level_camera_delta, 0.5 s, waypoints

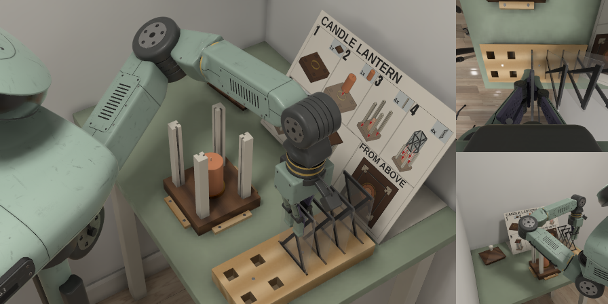R 128 908 712, 0 100 0, 85 0 53, 2. Base. Camera 1855, 0 72 70, 100 0 0

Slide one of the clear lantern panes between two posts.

R467359558500500500498 B500500500
